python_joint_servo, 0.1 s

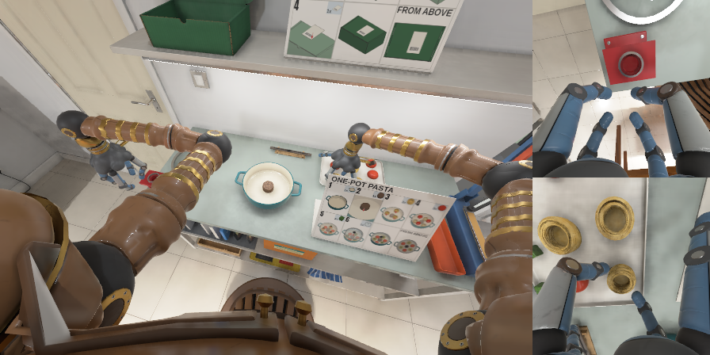R joints 44 79 -108 88 79 -71 -79, 724 -260 43, 0 0 -100, -59 81 0, 65, tips 0 -43 179, 144 0 160, 0 43 179, -146 0 158. L joints -6 67 86 108 -69 -101 21, 476 648 170, 0 0 -100, 50 -87 0, 54, tips 0 37 179, 36 0 179, 0 -36 179, -36 0 179. Torso joints 443. Base. Camera 111 11 818, 58 9 -81, 15 -99 0
right.servo_j([0.768, 1.387, -1.889, 1.529, 1.386, -1.247, -1.376])
right.gripper.move(0.065)
right.move_thumb(0.000, -0.043, 0.179)
right.move_index(0.144, 0.000, 0.160)
right.move_middle(0.000, 0.043, 0.179)
right.move_ring(-0.146, 0.000, 0.158)
left.servo_j([-0.105, 1.178, 1.494, 1.885, -1.212, -1.758, 0.364])
left.gripper.move(0.054)
left.move_thumb(0.000, 0.037, 0.179)
left.move_index(0.036, 0.000, 0.179)
left.move_middle(0.000, -0.036, 0.179)
left.move_ring(-0.036, 0.000, 0.179)
torso.move(0.443)
base.move(0.000, 0.000, 0.000)

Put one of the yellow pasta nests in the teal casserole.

right.servo_j([0.762, 1.384, -1.908, 1.517, 1.388, -1.227, -1.377])
right.gripper.move(0.066)
right.move_index(0.147, 0.000, 0.157)
left.move_thumb(0.000, 0.037, 0.178)
left.move_index(0.037, 0.000, 0.178)
left.move_middle(0.000, -0.037, 0.178)
left.move_ring(-0.037, 0.000, 0.178)
